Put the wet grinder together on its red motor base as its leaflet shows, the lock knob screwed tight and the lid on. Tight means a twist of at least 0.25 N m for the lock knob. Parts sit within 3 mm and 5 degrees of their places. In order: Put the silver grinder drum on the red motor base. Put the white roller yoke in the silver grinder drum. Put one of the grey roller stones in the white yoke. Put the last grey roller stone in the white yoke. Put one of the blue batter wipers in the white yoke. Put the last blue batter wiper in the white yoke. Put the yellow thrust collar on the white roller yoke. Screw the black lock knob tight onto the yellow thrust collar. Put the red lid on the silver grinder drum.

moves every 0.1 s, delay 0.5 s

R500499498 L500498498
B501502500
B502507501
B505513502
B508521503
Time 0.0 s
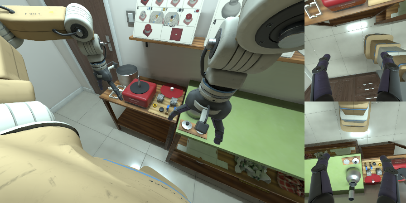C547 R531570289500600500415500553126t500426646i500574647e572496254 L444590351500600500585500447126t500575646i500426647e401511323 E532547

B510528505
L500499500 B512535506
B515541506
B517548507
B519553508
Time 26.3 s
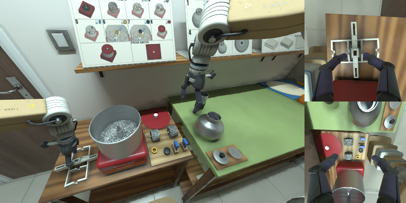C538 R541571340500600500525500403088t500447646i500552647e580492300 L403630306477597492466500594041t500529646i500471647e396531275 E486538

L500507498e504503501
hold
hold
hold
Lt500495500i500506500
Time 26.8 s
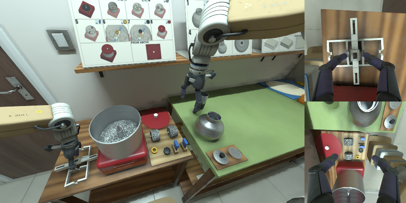C538 R541571340500600500525500403088t500447646i500552647e580492300 L403638306477597492466500594041t500529646i500471647e397537276 E486538

Lt500489500i500512500
Lt500488500i500512500
Lt500488500i500513500
Lt500497499i500506498
Lt500486493i500523489
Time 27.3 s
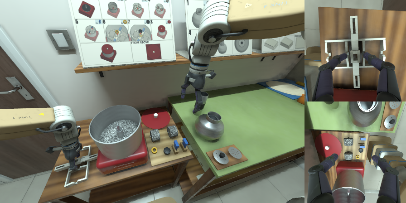C538 R541571340500600500525500403088t500447646i500552647e580492300 L403640306477597492466500594040t500528646i500472647e398537276 E486538

Lt500474485i500539475
Lt500468481i500544469
hold
Lt500468482i500545469
hold
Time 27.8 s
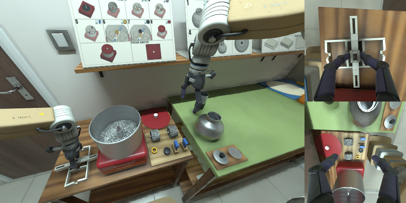C538 R541571340500600500525500403088t500447646i500552647e580492300 L403639306477597492466500594019t500519646i500483647e397537276 E486538

hold
L500489499
L501477499
L502463500500504499500
L503453500500508499500
L504447500499512499500
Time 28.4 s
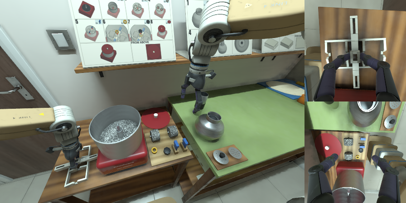C538 R541571340500600500525500403088t500447646i500552647e580492300 L403640306477597492466500594017t500517645i500484646e398537276 E486538

L505442500499514498500
L506442500499515498500e501461487
L506441501499515498500e507456485
L505440501499516498500e510456484
L505441501499516498500e512459482
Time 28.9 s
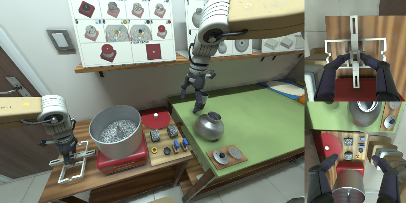C538 R541571340500600500525500403088t500447646i500552647e580492300 L404621306477597495476500597017t500517645i500484646e395524272 E486538

L506440501500516498500e515461481
L508442501500516499500e517466482
L517448505500520499500e521473488
L528457510500525499500e526479495
L541472514500529500500
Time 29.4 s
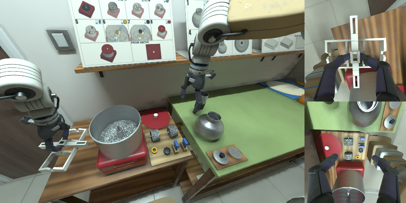C538 R541571340500600500525500403088t500447646i500552647e580493300 L406592308480598500503501600017t500517645i500484646e397503263 E486538

L549487517501530501500
L555496519501531501500
L554499519502531501500
L553499518502531501500
L553500519502531501500
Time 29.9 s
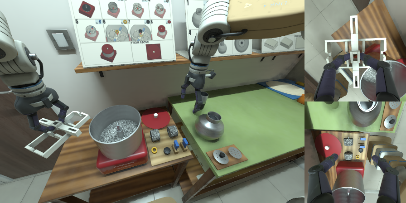C538 R541570340500600500525500403088t500447646i500552647e580492300 L417569312483598507541500591017t500517645i500484646e407489257 E486538

L552503519502531501500
L548508517502530501500
L533519511502522500500
L514530504502511500500
L501530500501504499500
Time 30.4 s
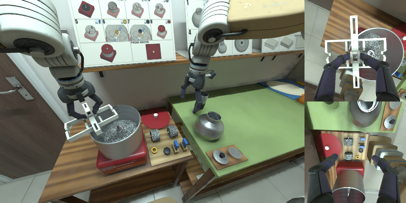C538 R541571340500600500525500403088t500447646i500552647e580492300 L445568322487598517583501556017t500517645i500484646e425489263 E486538

L499524498
L499515498
L499509498
L499504499
L499502499
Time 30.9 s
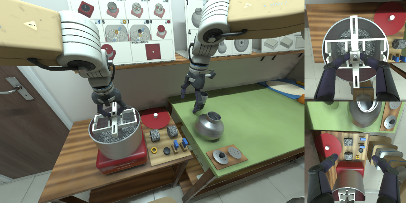C538 R541571340500600500525500403088t500447646i500552647e579492300 L459579328492597523596501527017t500517645i500484646e432495269 E486538

hold
hold
hold
hold
hold
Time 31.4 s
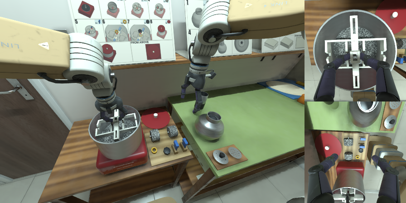C538 R541571340500600500525500403088t500447646i500552647e580492300 L459585328493597523596501527017t500517645i500484646e431497271 E486538

L498499498
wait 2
L499498498
hold
L499499498
L499502498
L499505498500500501500
L500508498
L500510498
L499512498
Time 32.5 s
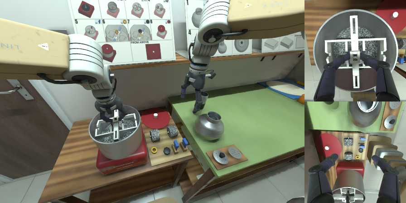C538 R541571340500600500525500403088t500447646i500552647e580492300 L459585328493597523596501527017t500517645i500484646e430497271 E486538

L499513498
L499516498
L499517498
L499515498
L499510498
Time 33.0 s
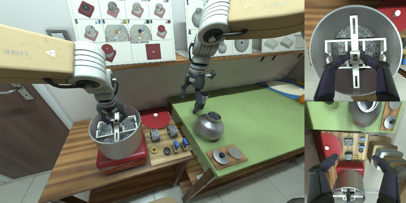C538 R541571340500600500525500403088t500447646i500552647e580492300 L459589328492597523596502527017t500517645i500484646e431500273 E486538

L499505498
hold
hold
hold
Lt500483493i500526488
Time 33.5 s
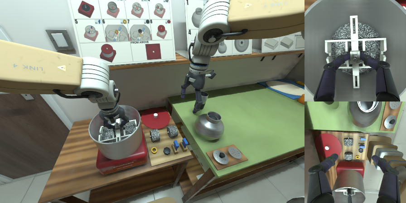C538 R541571340500600500525500403088t500447646i500552647e580492300 L459597327492597523596502527017t500517645i500484646e430504275 E486538

Lt500499500i500501500
Lt500502500i500498500
Lt500504500i500496500
Lt500507500i500492500
Lt500508500i500492500
Lt500505501i500495500
Lt500501501
L500494499
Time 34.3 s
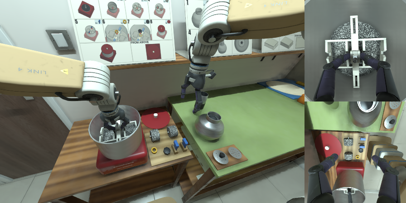C538 R541571340500600500525500403088t500447646i500552647e580492300 L459598327492597523596502527023t500520645i500481646e430505275 E486538

L500484499
L499473499
L499465499
L494461496
L485461490
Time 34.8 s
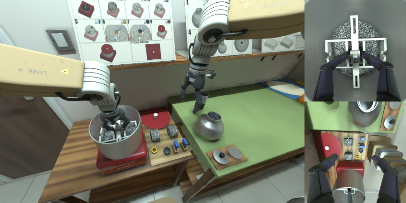C538 R541571340500600500525500403088t500447646i500552647e580492300 L459598327492597523596502527036t500526646i500474647e430504275 E486538

L476465484
L470475480
L466482479
L466486478
L469487480
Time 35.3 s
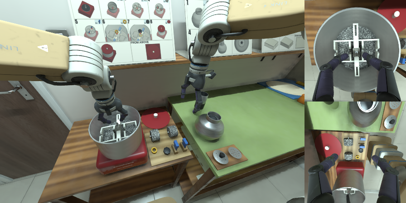C538 R541571340500600500525500403088t500447646i500552647e579492300 L456581326492597523596502527035t500526646i500474647e428495269 E486538

L476490484
L484493489
L492496494
hold
hold
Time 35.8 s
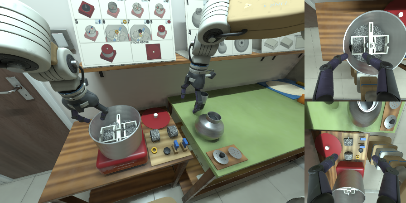C538 R541571340500600500525500403088t500447646i500552647e580492300 L441572316492597523596501526035t500526646i500474647e412488259 E486538

hold
hold
B500501500
B501508500
B502521500
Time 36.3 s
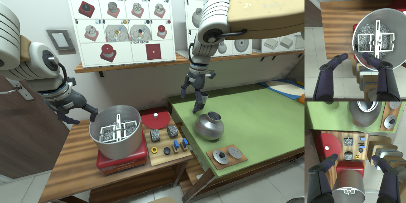C538 R541571340500600500525500403088t500447646i500552647e580492300 L437570314492597523596502527035t500526646i500474647e409487256 E486538

B504535500
B506548500
B507556501
B507563501
B507562501
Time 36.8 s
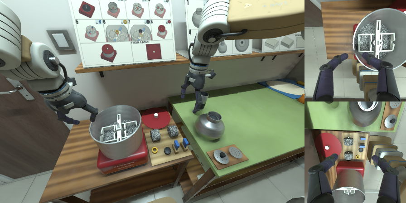C538 R541571340499600500525500403088t500447646i500552647e578492300 L436570314491597523596502527035t500526646i500474647e407487256 E486538

B507557501
B506549500
B504536500
B502522500
hold
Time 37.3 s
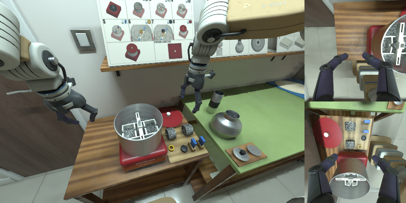C538 R541570340500600500525500403088t500447646i500552647e580492300 L437571314492597523596502527035t500526646i500474647e409487256 E486538

hold
hold
hold
hold
hold
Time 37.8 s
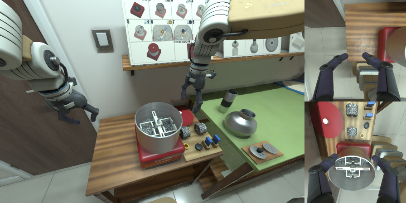C538 R542570340500600500525500403088t500447646i500552647e581493300 L438571314492597523596501527035t500526646i500474647e411487256 E486538

hold
hold
R504499503
R507502509
R511516513
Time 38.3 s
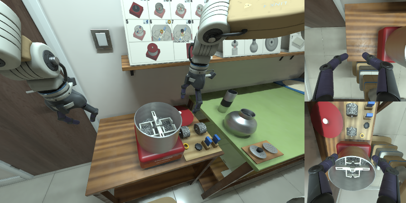C538 R541571340500600500525500403088t500447646i500552647e580492300 L437571314492597523596502527035t500526646i500474647e409487256 E486538

R513532515
R513544513
R511549510
R510552506e509535519
R509553504e509538518
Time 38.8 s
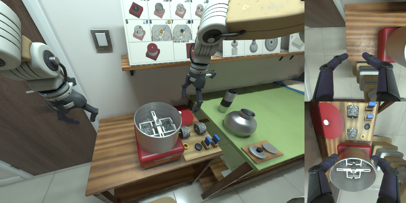C538 R544573344500600500525500403088t500447646i500552647e580494302 L437571314492597523596502527035t500526646i500474647e409487256 E486538

R509552503e508540516
R508552502e506541514
R506549501e503540512
R505544501501501500500
R503535499
